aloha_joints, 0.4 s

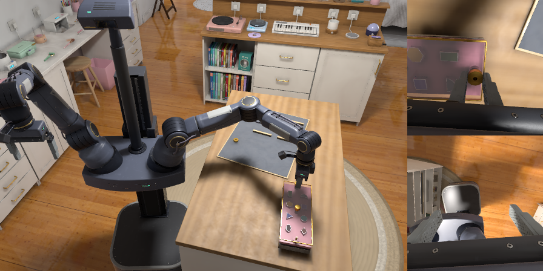R joints -12 10 14 67 -22 110 20, 396 -203 1284, 0 0 -100, 0 -100 0, 110. L joints -78 -57 -87 64 -78 95 -143, 254 711 961, 0 0 -100, -96 29 1, 23. Torso joints 531. Base. Camera 1144 317 1983, -76 1 -65, 2 100 -1
[-1.366, -0.995, -1.521, 1.113, -1.359, 1.653, -2.493, 0.21, -0.210, 0.183, 0.244, 1.173, -0.381, 1.927, 0.345, 1.00, 0.531, 0.000, 0.000, 0.000]

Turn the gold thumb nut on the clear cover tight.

[-1.369, -0.999, -1.518, 1.106, -1.358, 1.658, -2.590, 0.35, -0.211, 0.183, 0.245, 1.173, -0.381, 1.927, 0.346, 1.00, 0.531, 0.000, 0.000, 0.000]
